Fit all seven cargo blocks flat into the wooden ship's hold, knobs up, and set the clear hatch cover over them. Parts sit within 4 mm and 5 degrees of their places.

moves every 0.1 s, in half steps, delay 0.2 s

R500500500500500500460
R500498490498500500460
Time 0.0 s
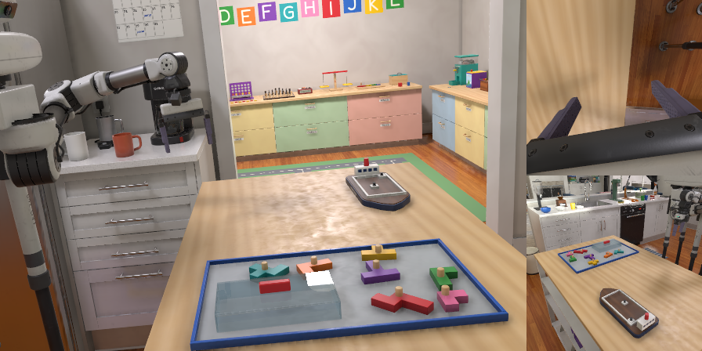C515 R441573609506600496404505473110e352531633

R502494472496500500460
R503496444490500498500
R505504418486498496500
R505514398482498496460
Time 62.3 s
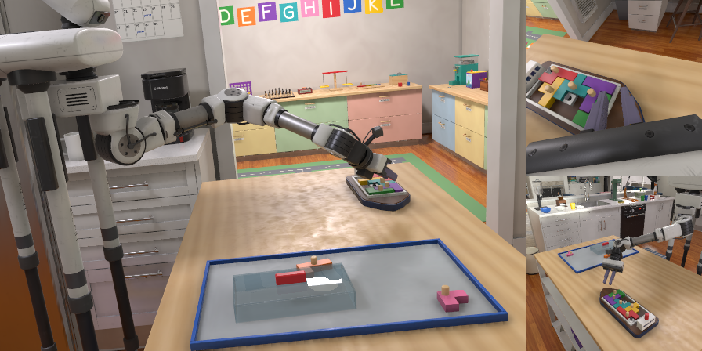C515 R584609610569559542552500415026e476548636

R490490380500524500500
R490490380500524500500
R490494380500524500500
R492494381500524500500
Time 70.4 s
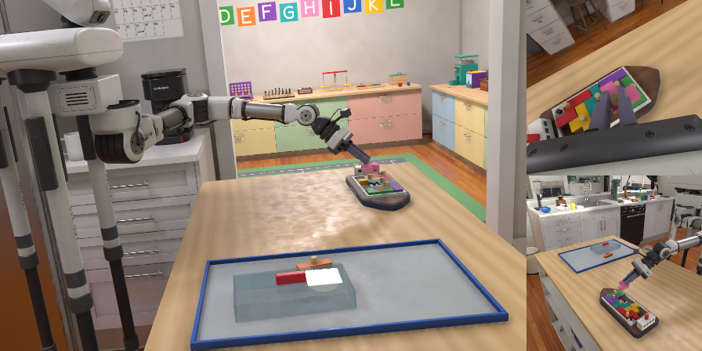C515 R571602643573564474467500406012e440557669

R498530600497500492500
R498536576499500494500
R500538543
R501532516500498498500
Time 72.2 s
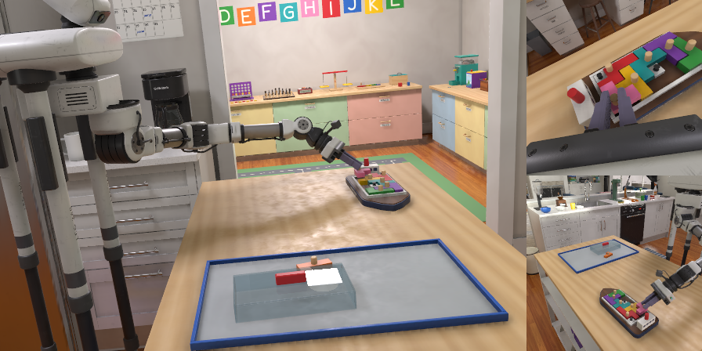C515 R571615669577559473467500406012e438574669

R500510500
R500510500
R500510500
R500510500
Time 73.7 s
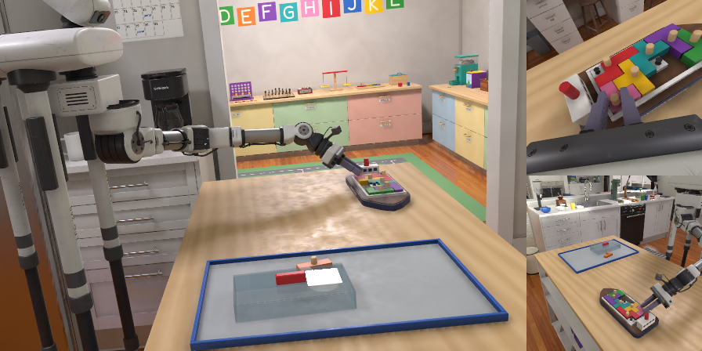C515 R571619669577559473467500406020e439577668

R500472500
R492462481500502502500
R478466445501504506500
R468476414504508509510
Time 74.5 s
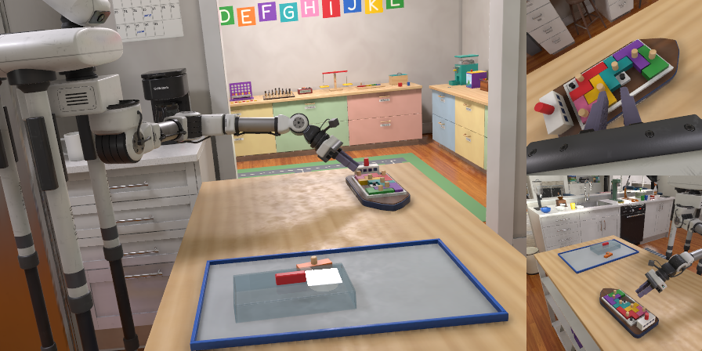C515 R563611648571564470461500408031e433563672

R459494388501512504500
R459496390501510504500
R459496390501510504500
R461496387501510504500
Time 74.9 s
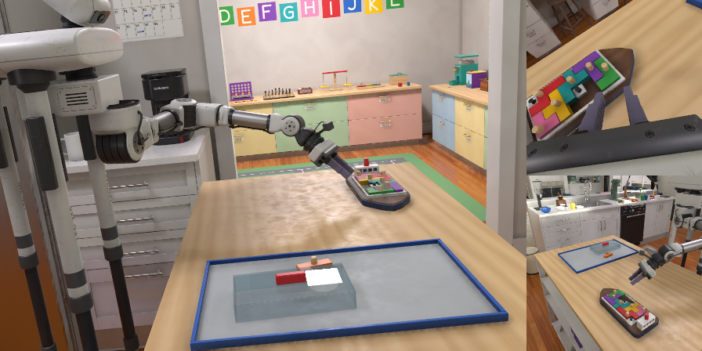C515 R555610625567567466455500411030e432553672

R461498387500512502500
R459498388500512502500
R459498390500510500500
R459498388500510500500
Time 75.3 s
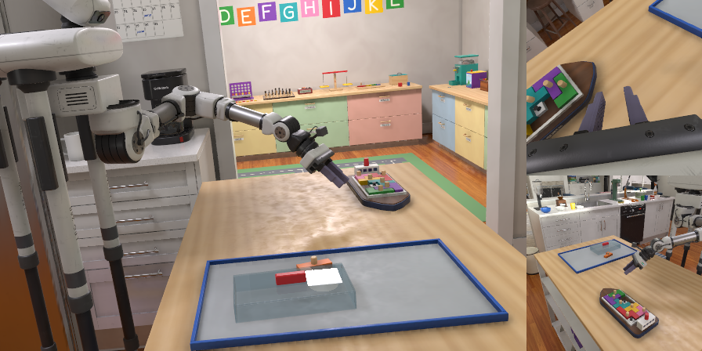C515 R547609604563568462449500414030e435546670

R459500388500510500500
R459500388500510500500
R459500388498510498500
R459502390498510498500e547534477
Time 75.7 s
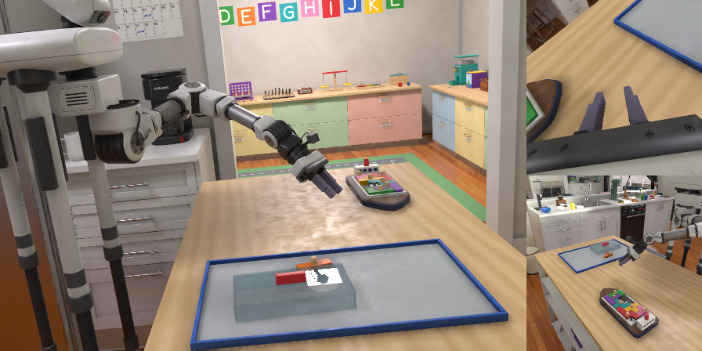C515 R537609578560568458442500419030e443545666

R459502390498510498500e552536472
R461502387497512496500e555538468
R461502387497512496500e559542459
R459504388495510497500e560546452
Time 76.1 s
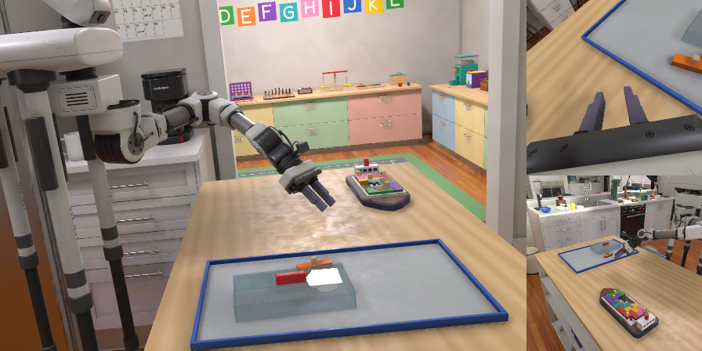C515 R529609554558566452436500423030e454552660

R459504390495510495500e560546448
R460508393495510495500e557550443
R463510401495510495500e552550440
R471512418495508495500e540546450
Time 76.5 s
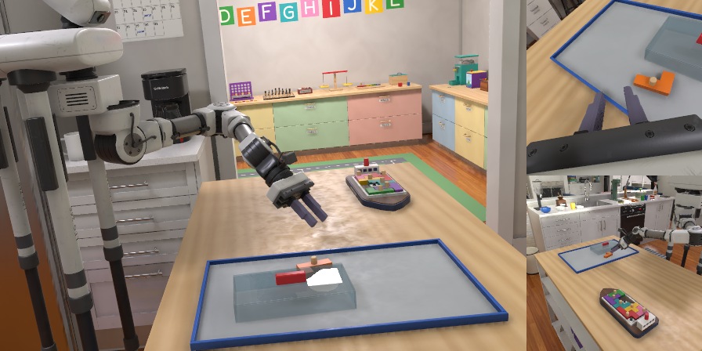C515 R522609534556563447431500428030e463559653

R479514443495504495500e526538463
R488514468495502497500
R496512487
R499510496
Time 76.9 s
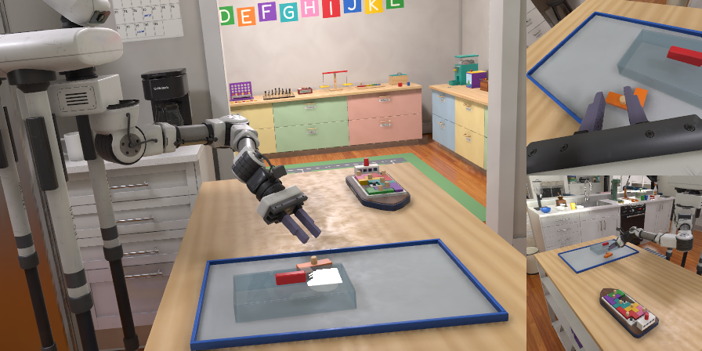C515 R516612518556559442428500431030e473570641

hold
hold
hold
R505516493
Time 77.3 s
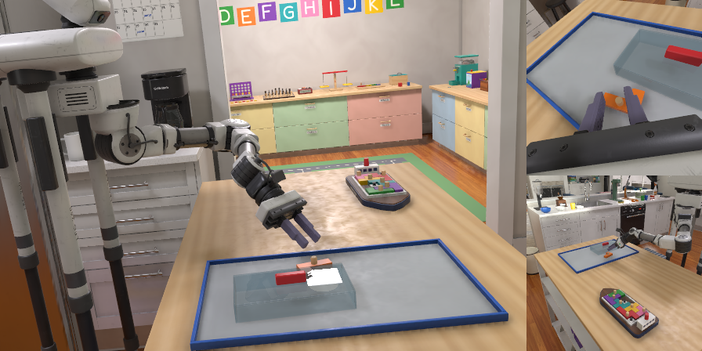C515 R516614517556559441427500431030e473572641

R509532484
R507540484
R503538493
R500528500
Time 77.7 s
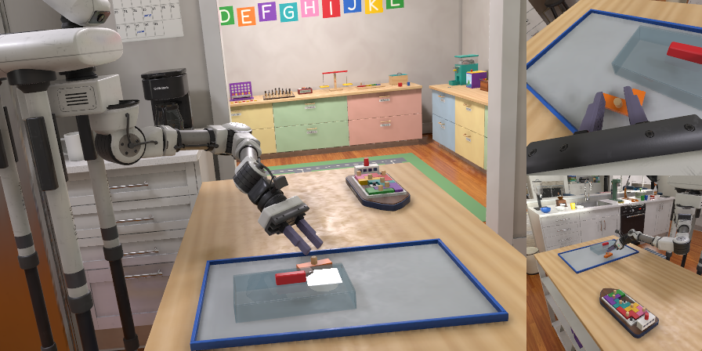C515 R517619515556559441427500431030e473576638

R500516500
R500508500
hold
hold
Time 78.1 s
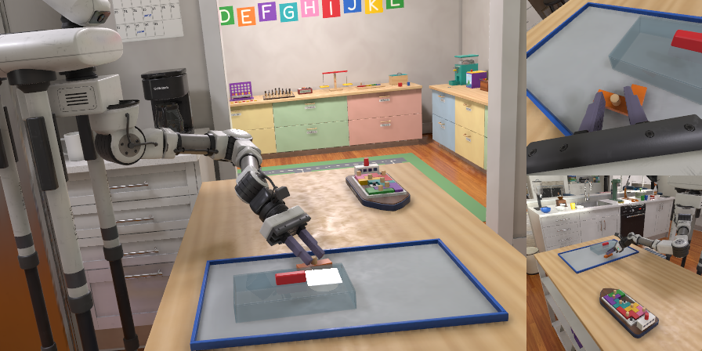C515 R517623515556559441427500431030e473580638

R500500500500500500470
hold
hold
hold
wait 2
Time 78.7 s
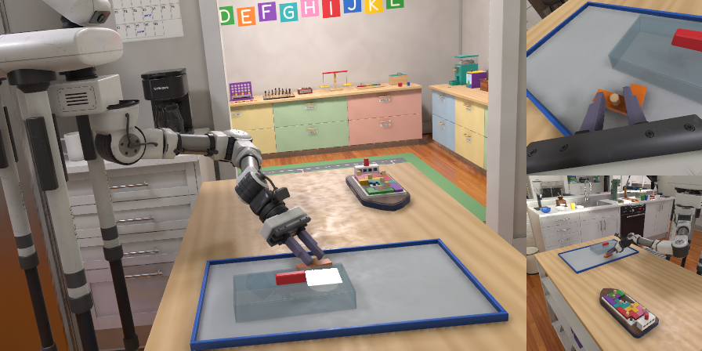C515 R517623515556559441427500431021e473580638

R500498500
R500486500e504482501
R500470500
R498454500
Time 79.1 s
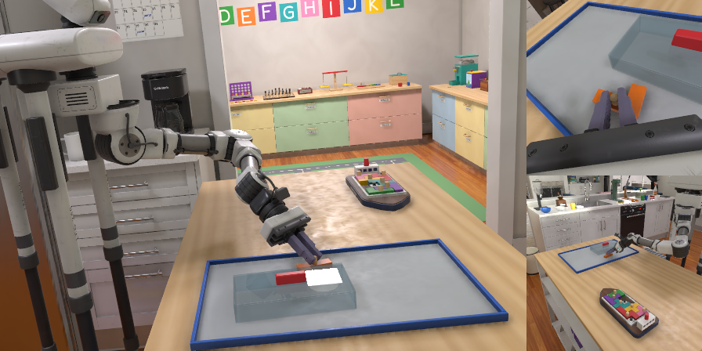C515 R517622515556559441427500431013e473578638

R498448500
R500464500
hold
hold
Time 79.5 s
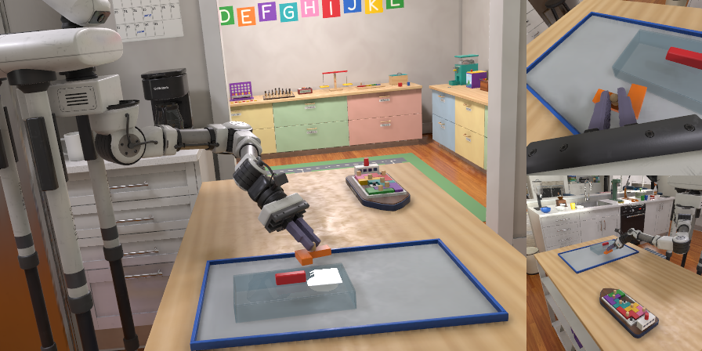C515 R517613515556559441427500431013e474572639

R500500500
R500498502
R507490517500496500500e494488511
R517480538500488500500e488482521
R530476566500480500500e474486537
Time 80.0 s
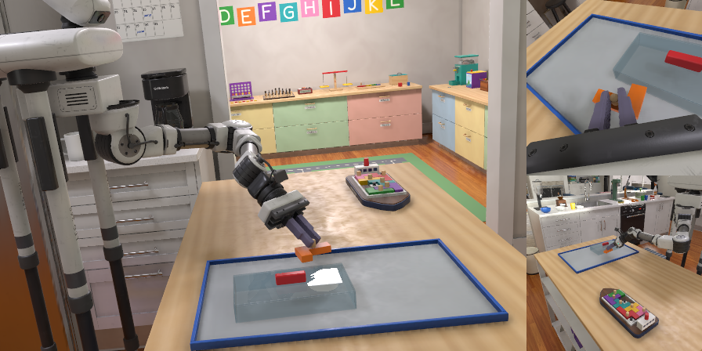C515 R517613515556559441428500431013e474571639

R541478588500474500500e464490547
R549482603500468500500e459488552
R551484611500466500500e456492549
R551486613500466500500e457492542
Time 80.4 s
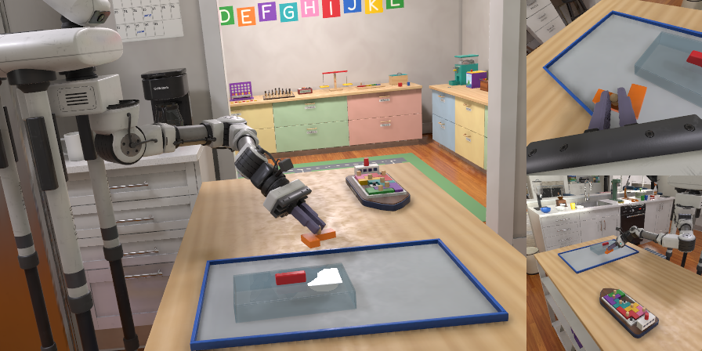C515 R523609527563559449437500423013e469569646

R551488613500464500500e459496540
R551490613500464498500e461498534
R549492613502466500500e463498531
R549492613502466500500e467492529
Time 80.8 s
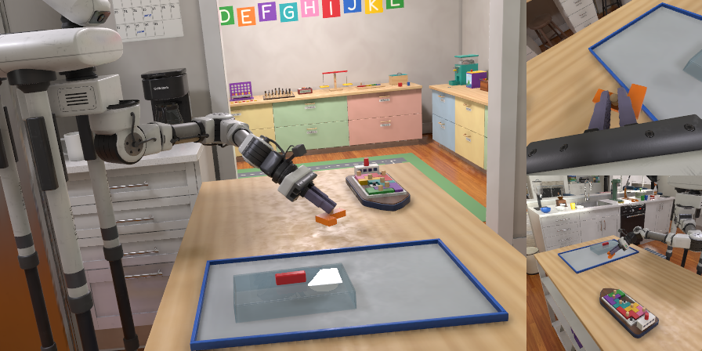C515 R534606551573559466458499409013e460567655

R547492613500464500500e471494522
R547494613500464500500e473500519
R547494613500466500500e478500514
R547498613500466500500e484498511
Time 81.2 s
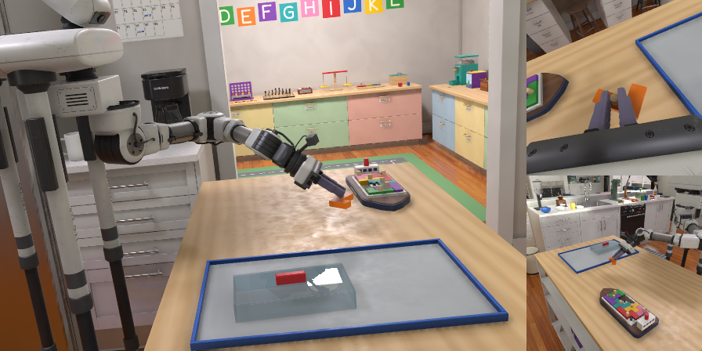C515 R545604577580559488485500401013e451566662

R547498611500466500500e486498511
R547498613500464500500e494500503
R545500614500464500500e498504500
R545504612500466500500e500502500
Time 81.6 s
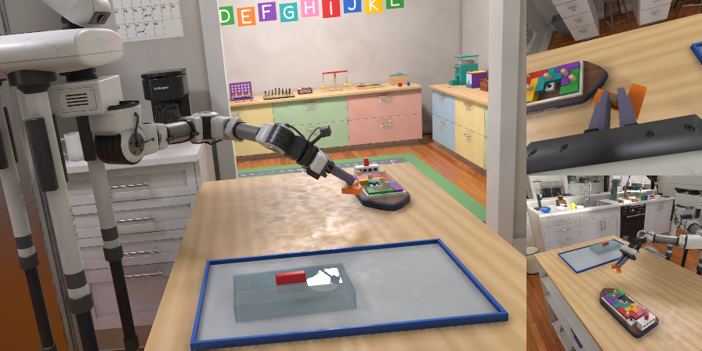C515 R555603601580559508510500400013e448566664

R545506612500466498500e504504497
R543508610502466498500e513502492
R542514608502466500500
R536522597500470500500
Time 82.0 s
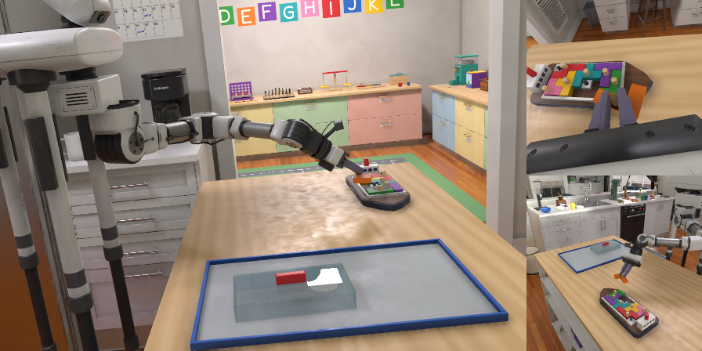C515 R565604625576559527535499406013e449567663

R531528578500476500500
R519532545500486500500
R507530517500494500500
R500522502
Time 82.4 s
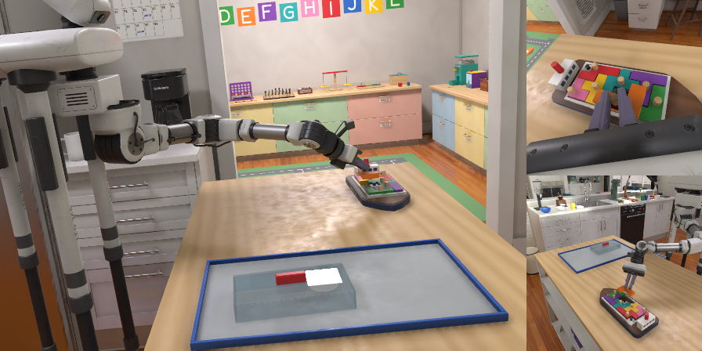C515 R572609644569559542552500415013e453570661

R500512500
R500506500
hold
hold
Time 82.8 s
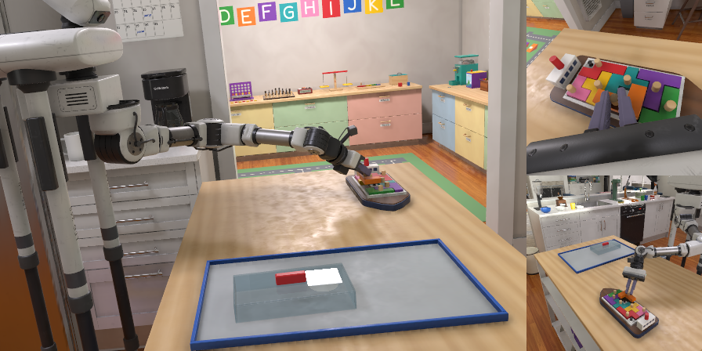C515 R572613645568559543553500415013e453572661

hold
R500502500
R500504500
R500508500
R500510500
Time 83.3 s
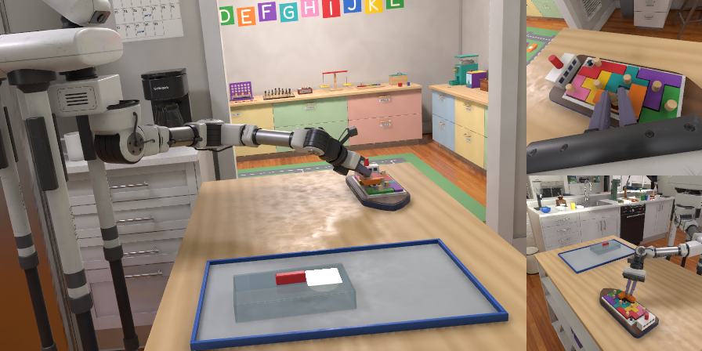C515 R572614645568559543553500415013e453572661

R500510500
R500510500
R500510500
R500510500
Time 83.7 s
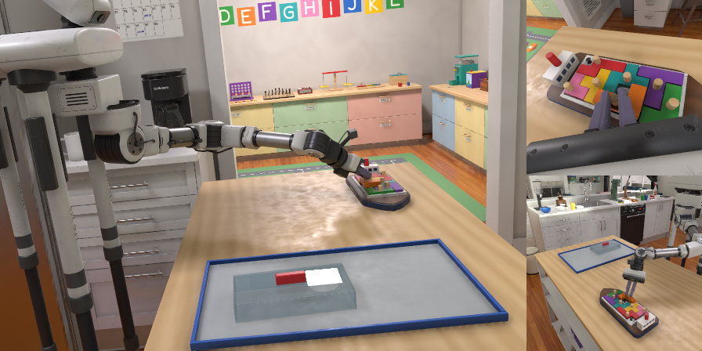C515 R572616645568559543553500415013e453573660

R500508500
R500508500
R500510500
R500510500
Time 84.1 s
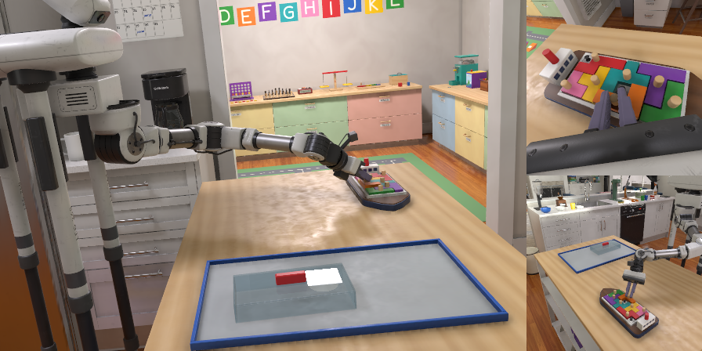C515 R572618645568559543553500415013e453575660

R500508500
hold
hold
R500500500500500500510
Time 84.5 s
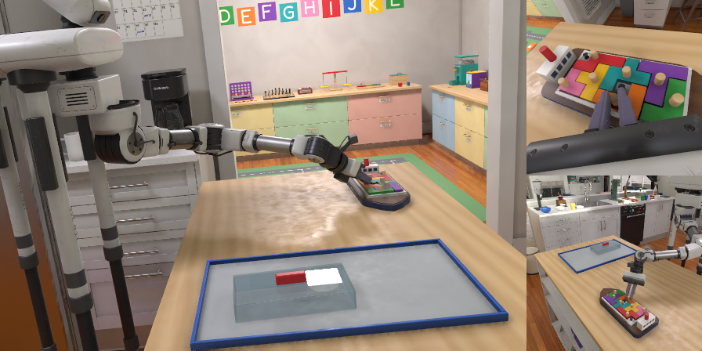C515 R572619645568559543553500415013e452575660

R500500500500500500507
hold
hold
R500498500
R500482500
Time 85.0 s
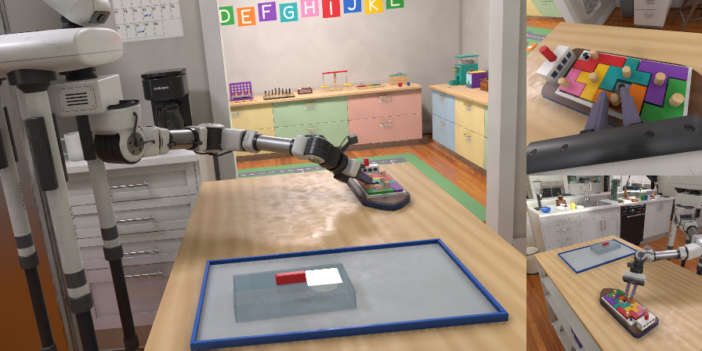C515 R572619645569559543553500415020e452575660

R499466494500502500500e501478504
R487460464498512500500e488476512
R471466428498526500540e479478518
R459474400500536500540e471482522
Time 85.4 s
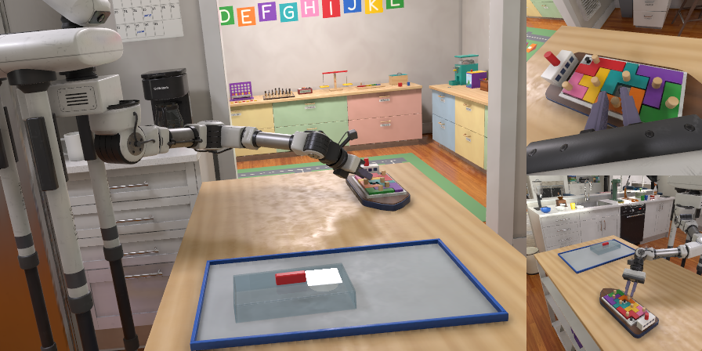C515 R572615644569559542552500415020e452573660

R452480383500542502540e479482516
R449484375500544502540
R448486371500546502540
R446488372500546502534e493488505
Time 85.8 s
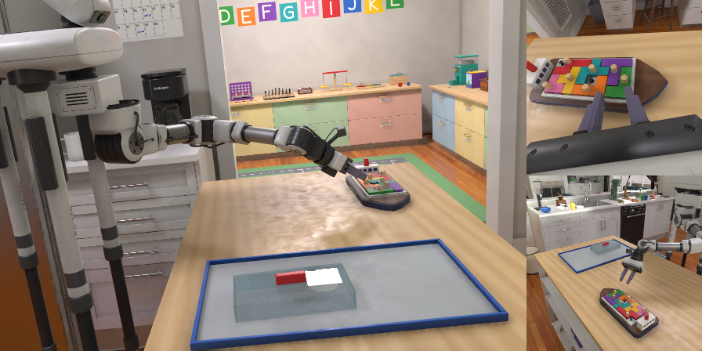C515 R562609619578559519524500403046e447569665

R446488372500548502500e498482502
R444490372500548502500e506482497
R444492370498546502500e513482494
R444492370498546502500
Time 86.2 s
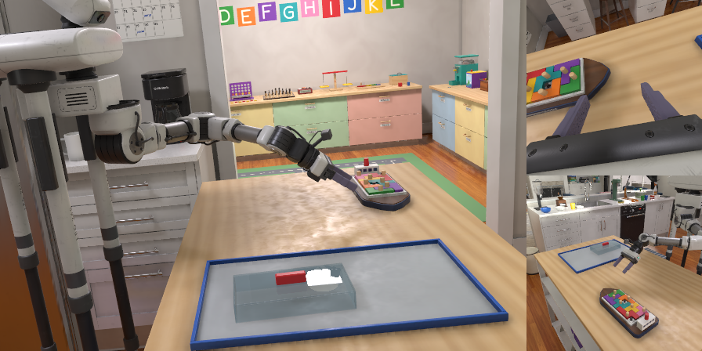C515 R550606592579560493491500400080e446566665

R444492372500546502500
R442490372500546502500e531482480
R440494373500546502500e538476475
R438494373500548502500e543476470
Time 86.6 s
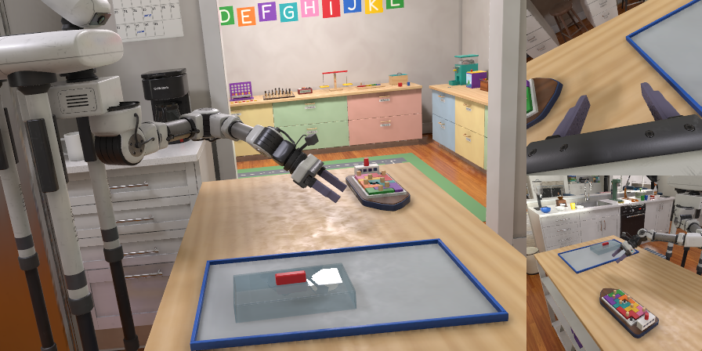C515 R540605568573561471463500407080e450564663

R438496375500548502500
R438492375500546500500e551474454
R438496373500546500500e555470447
R438496373500546502500
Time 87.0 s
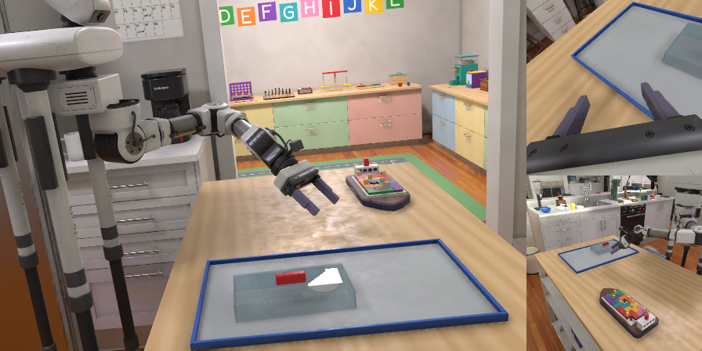C515 R527604542559562448434500425080e459559657

R437494377502546502500
R435498378502546502500
R435498378500546500500e554470417
R435500378500546500500
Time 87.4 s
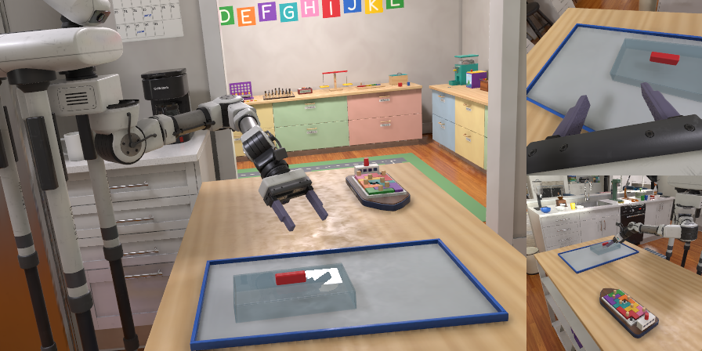C515 R512603513535564431411500454080e474552640

R438502383500544500500
R444504394500540500500
R451508411502534500500
R464508437502526500500
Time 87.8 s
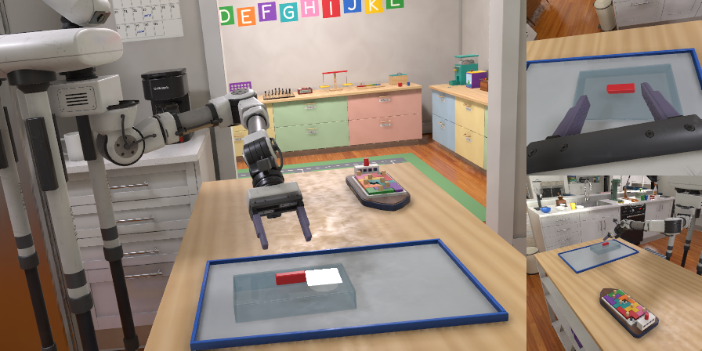C515 R499603489512564424401500484080e484548621

R477510462500516500500
R490512481
R497512492500502500500
hold
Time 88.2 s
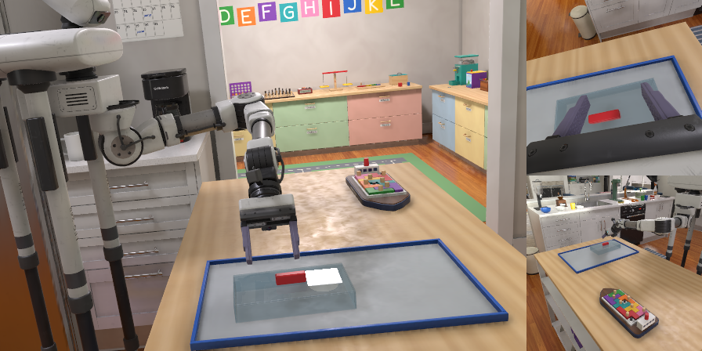C515 R494606479502564423400501497080e487551612

R500502502
hold
hold
R508496509
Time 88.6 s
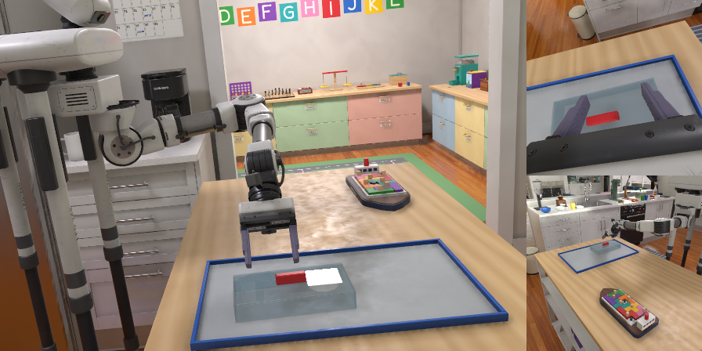C515 R494606479502564424400501498080e487551612

R520492519500498500500
R530492529500496500500
R534496532500496500500
R529502527
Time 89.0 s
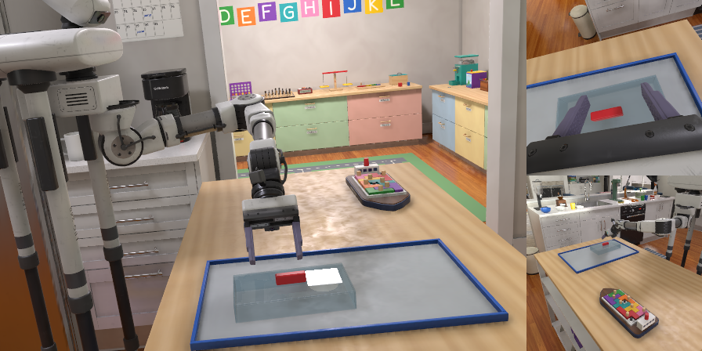C515 R497605482503564424400501496080e486551615

R519506517500498502500
R510508508
R503508504
hold
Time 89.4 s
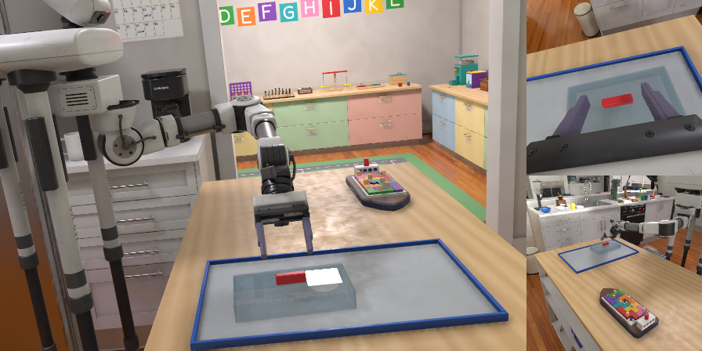C515 R502606486504564424400500494080e485553618

R500502500
hold
hold
R500518488
R500536478
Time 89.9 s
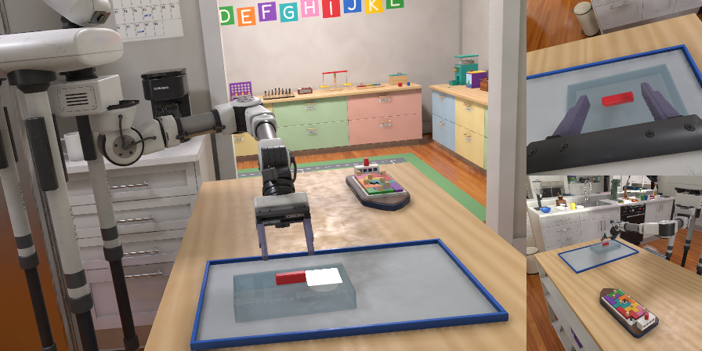C515 R502607486504565424400500494080e485553618

R500546480
R502544491
R502532500
R500520502
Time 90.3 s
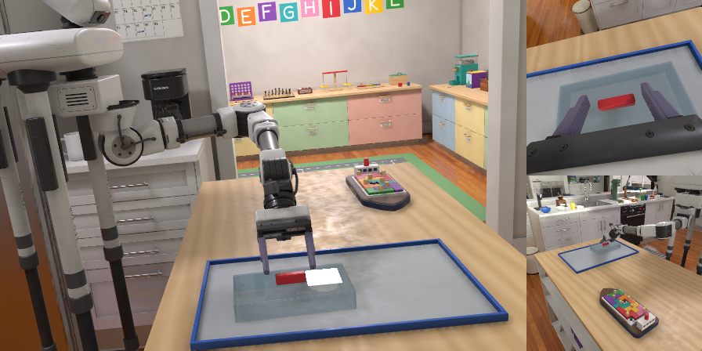C515 R502614483504565424400500495080e486556615

R500508500500500498500
hold
hold
R500500500500500500460
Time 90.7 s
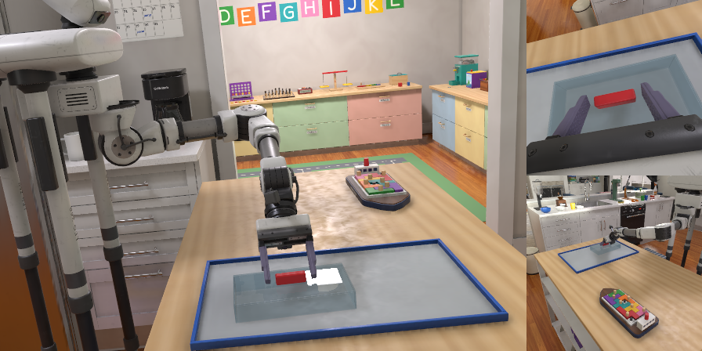C515 R502618483504564424400500495080e487559614

R500500500500500500460
R500500500500500500460
hold
R500500500500500500460
R500500500500500500460
R500498500500500500490
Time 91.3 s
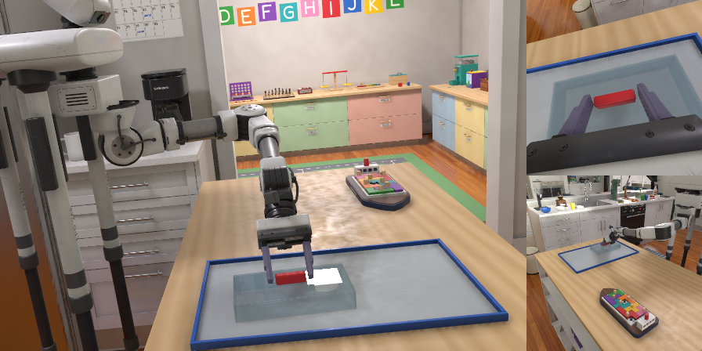C515 R502618483504564424400500495060e487559614

R500486500500500500490
R500472500500500500490
R500452500
R500444500
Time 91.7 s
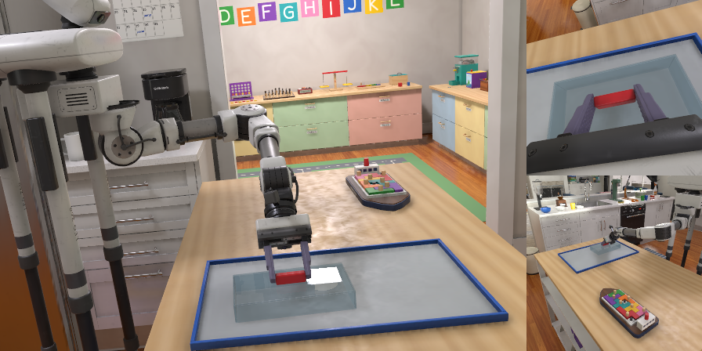C515 R502616483504564424400500495060e487558614

R498462500
R500486500
R500498500
hold
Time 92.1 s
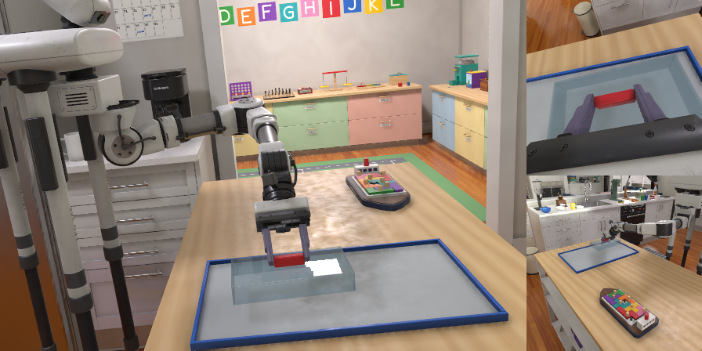C515 R502608483504565424400500495060e486554615

hold
hold
R507486515500496500500
R518472533498492500500e487472529
R532466561498484500500e477468551
